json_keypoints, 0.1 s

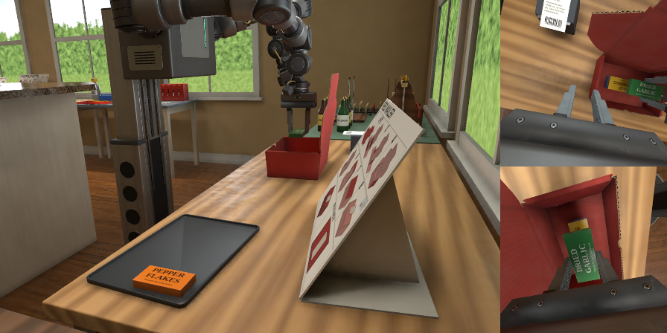R 478 19 937, 0 0 -100, -100 3 0, 44. L 448 200 1010, 34 -1 -94, -2 -100 0, 30. Base. Camera 686 -1198 1146, -29 92 -26, 96 29 -3
{"right": {"points": [478.6, 18.9, 1057.3, 510.4, 18.3, 937.3, 446.6, 20.0, 937.3]}, "left": {"points": [407.0, 201.1, 1122.5, 447.4, 174.9, 1009.8, 448.6, 225.0, 1009.7]}, "base": [0.0, 0.0, 0.000]}

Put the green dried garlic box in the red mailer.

{"right": {"points": [479.9, 24.6, 1052.7, 506.9, 24.0, 932.7, 453.0, 25.4, 932.7]}, "left": {"points": [407.2, 200.0, 1122.1, 447.5, 173.9, 1009.3, 448.8, 224.0, 1009.3]}, "base": [-0.1, 0.0, 0.000]}
